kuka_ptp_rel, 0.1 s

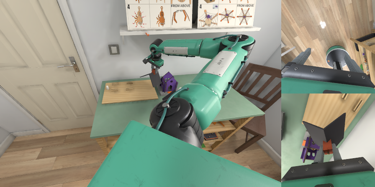R joints 58 116 -68 101 -94 72 -81, 311 -785 211, 9 -29 -95, 94 -30 18, 25. L joints 113 54 -100 94 -76 98 -140, 598 343 321, 0 0 -100, 0 -100 0, 110. Torso joints 640. Base. Head -64 41. Camera 90 -77 619, 33 -68 -66, -90 -44 0

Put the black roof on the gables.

R: PTP_REL {A1 1.74, A2 1.86, A3 -0.10, A4 0.30, A5 0.76, A6 -0.18, A7 -5.88}
R: GRIP(9.6)
L: PTP_REL {A1 -0.12, A2 0.04, A3 -0.05, A4 0.08, A5 -0.08, A6 -0.15, A7 0.01}
SET_torso({t1 1.5})
